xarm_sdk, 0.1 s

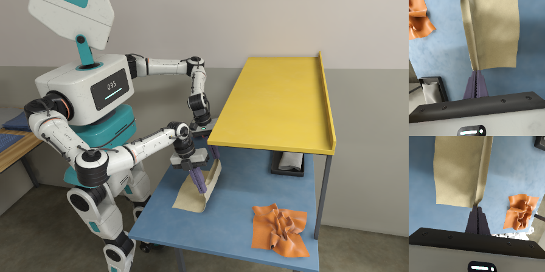R 513 -72 104, 24 3 -97, 96 10 25, 2. L 489 145 104, 24 2 -97, -96 -10 -24, 2. Base. Camera 887 -815 841, -36 77 -52, 92 37 -9
right.set_servo_cartesian([512.8, -71.8, 103.6, 165.7, -0.3, 96.1])
right.set_gripper_position(14)
left.set_servo_cartesian([488.7, 145.3, 104.2, -166.0, -0.5, -84.1])
left.set_gripper_position(16)
base.move(0.0, 0.0, 0.0)

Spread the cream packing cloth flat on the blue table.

right.set_servo_cartesian([517.7, -71.2, 100.1, 165.5, -0.2, 96.0])
right.set_gripper_position(0)
left.set_servo_cartesian([494.3, 146.6, 100.1, -165.8, -0.3, -84.0])
left.set_gripper_position(29)
